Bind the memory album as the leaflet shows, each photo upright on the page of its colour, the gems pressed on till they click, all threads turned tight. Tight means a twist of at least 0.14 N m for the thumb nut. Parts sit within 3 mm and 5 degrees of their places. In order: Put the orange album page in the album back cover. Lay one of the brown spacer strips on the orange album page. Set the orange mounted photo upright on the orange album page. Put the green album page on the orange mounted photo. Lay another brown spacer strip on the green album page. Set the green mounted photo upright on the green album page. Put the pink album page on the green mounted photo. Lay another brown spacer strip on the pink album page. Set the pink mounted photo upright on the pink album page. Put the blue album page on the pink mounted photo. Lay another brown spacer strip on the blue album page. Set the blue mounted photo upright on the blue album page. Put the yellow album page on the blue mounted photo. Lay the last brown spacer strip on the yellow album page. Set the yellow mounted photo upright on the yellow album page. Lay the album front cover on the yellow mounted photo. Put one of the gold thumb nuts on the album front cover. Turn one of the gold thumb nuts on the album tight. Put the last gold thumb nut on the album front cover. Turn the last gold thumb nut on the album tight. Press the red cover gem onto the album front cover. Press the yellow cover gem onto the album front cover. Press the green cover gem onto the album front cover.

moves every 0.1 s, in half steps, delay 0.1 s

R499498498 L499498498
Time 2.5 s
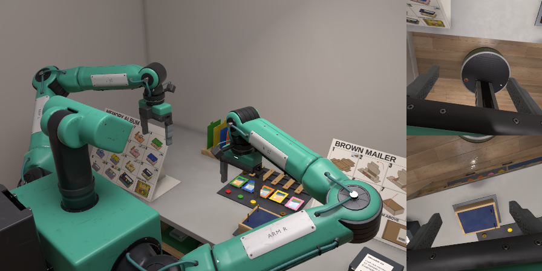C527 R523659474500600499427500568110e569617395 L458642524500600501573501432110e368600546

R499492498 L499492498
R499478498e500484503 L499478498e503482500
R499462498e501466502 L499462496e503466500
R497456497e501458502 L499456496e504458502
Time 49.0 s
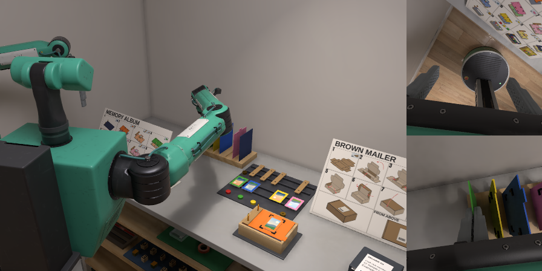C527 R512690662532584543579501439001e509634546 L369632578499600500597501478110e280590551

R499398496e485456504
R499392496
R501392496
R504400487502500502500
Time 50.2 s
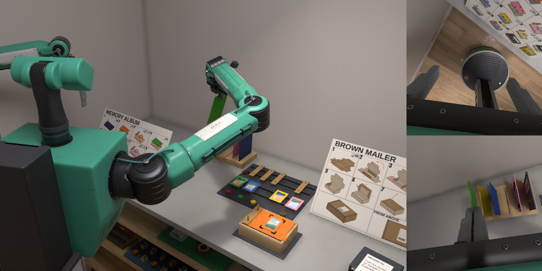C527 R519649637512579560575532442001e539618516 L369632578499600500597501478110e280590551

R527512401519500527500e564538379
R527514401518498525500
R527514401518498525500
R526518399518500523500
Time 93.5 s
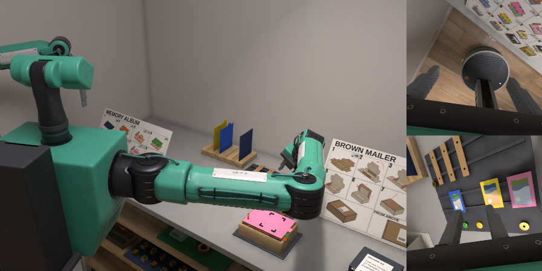C527 R576696554478588542565546439038e559639442 L369632578499600500597501478110e280590552

R510536590466490479500e500490656 Le500496502
R510540588469490481500e486494656
R511540583469490481500e474502656
R509542571471492482500e466506641
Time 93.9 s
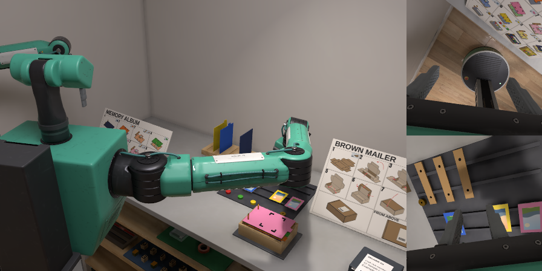C527 R578704573489598518574520436038e559637474 L369632578499600500597501478110e280589552

R506540554477492485500
R507530531486494490500
R504520512493498493500
R502508500
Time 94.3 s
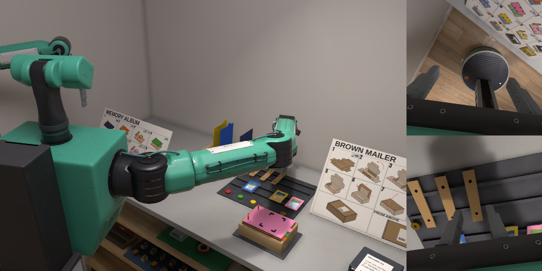C527 R579713586498600501579502439038e552639498 L369632578499600500597501477110e280590552

hold
hold
R498498500
R498498500500500500496
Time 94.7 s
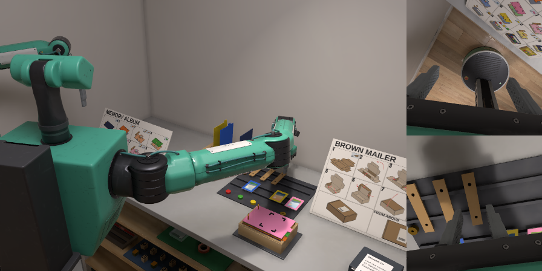C527 R580714587500600500579500439038e551640500 L369632578499600500597501478110e280590552

R498504498
R498512498
R498526498
R498534500
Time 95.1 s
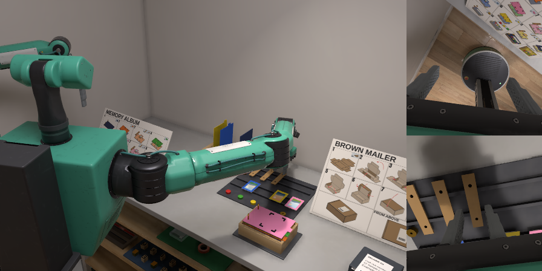C527 R580717587500600500579500439034e551641500 L369632578499600500597501478110e280590552

R498534498
R498526500
R498516498
R498508498
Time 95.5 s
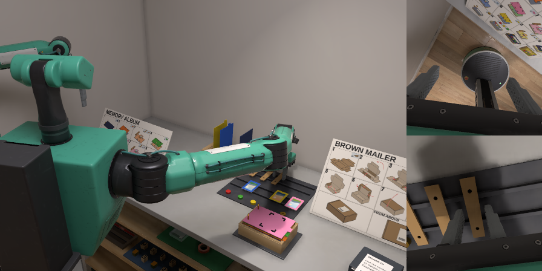C527 R580724587500600499579500439034e550644502 L369632578499600500597501478110e280590552

hold
hold
R498496498502500500478
hold
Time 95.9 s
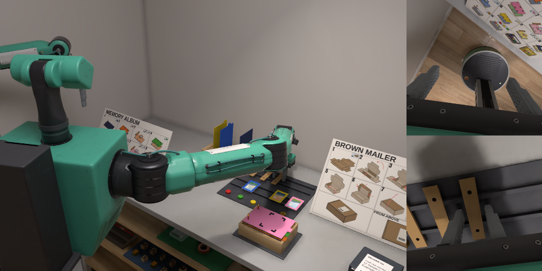C527 R580725587500600500579500439034e550644502 L369632578499600500597501478110e280590552

R498498498
hold
hold
hold
R497488496
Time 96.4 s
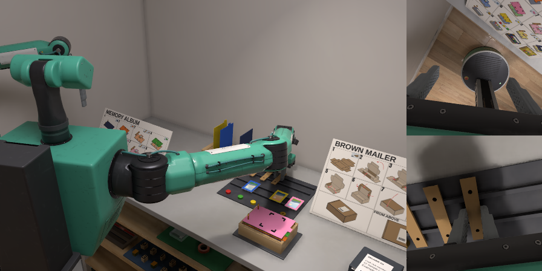C527 R580725587500600500579500439021e550644502 L369632578499600500597501478110e280590552

R495474493
R488458478
R481446458
R474444435
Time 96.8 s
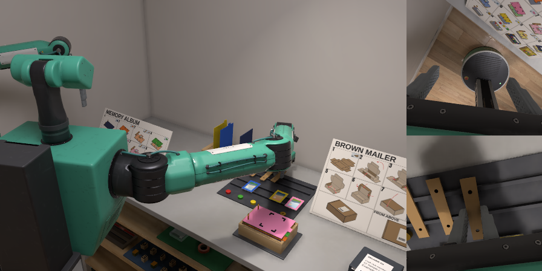C527 R578719584500600500579500439021e552642498 L369632578499600500597501478110e280590552

R465448419
R459454409
R457460408
R457466408
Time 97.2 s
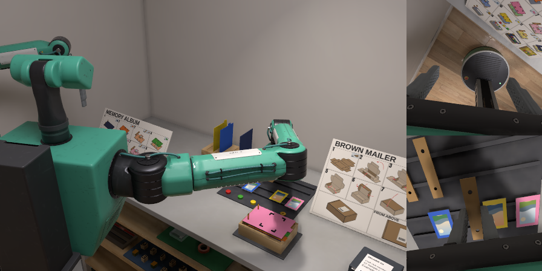C527 R571709567500600501579500439021e558637478 L369632578499600500597501478110e280590552

R457470406
R454472402
R454474402498500500500
R454478402
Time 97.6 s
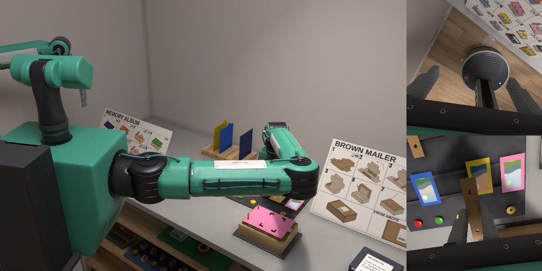C527 R562703547500600501579500439021e560637456 L369632578499600500597501478110e280590552

R454482404
R454486402498498502500
R454492400e478518410 Le504500501
R456498404496500503500e472524415
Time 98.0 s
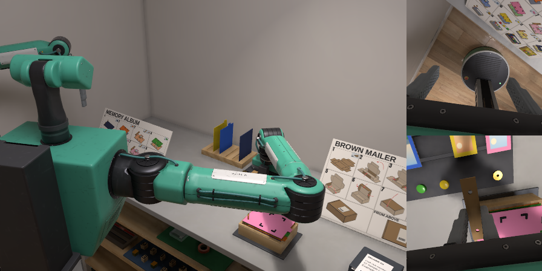C527 R553699526500600500579500439021e557639436 L369632578499600500597501478110e280590552

R458504412
R467512430
R478518451
R488516476
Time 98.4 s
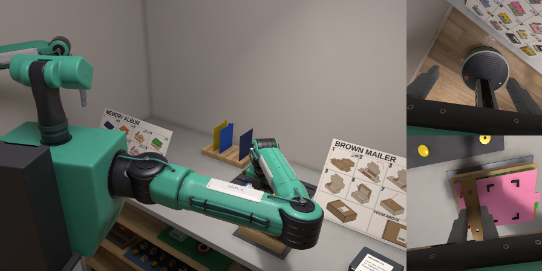C527 R546701510499600499579500439021e551643418 L369632578499600500597501478110e280590552

R494510491
R498504498
hold
hold
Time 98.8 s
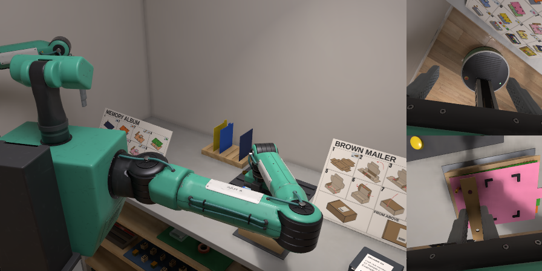C527 R545704508499600499579500439021e550643416 L369632578499600500597501478110e280590552

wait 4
R496498501
R490500504
R483500509
R480500513502500498500
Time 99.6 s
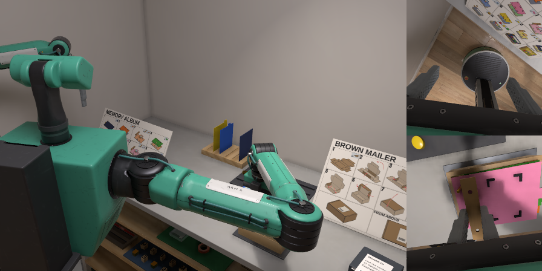C527 R544704508499600499579500439021e550643416 L369632578499600500597501478110e280590552

R482502513
R483504509
R490506504500498500500
R496508501
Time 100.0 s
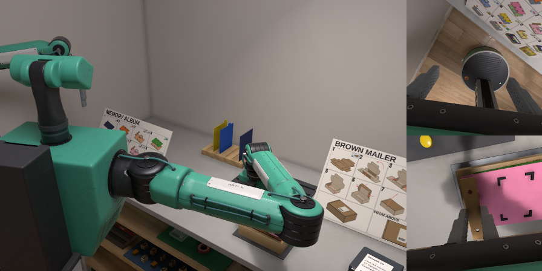C527 R541705511500600499579500439021e552642419 L369632578499600500597501478110e280590552

R498508500
R498508498
R498504498
R498502498
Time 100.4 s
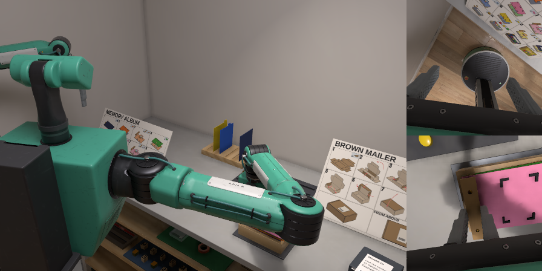C527 R540707511500600499580500440021e552642420 L369632578499600500597501478110e280590552

hold
hold
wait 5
R500498498502500500500
R500500498
